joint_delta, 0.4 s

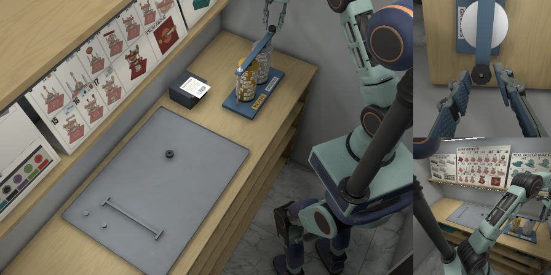R joints -5 45 -6 64 4 72 35, 650 21 255, 0 0 -100, 57 82 0, 39. Torso joints 386. Base. Camera -438 731 1252, 55 -22 -81, -37 -93 0

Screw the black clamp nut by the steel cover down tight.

R557502607497421502024500 B500500500
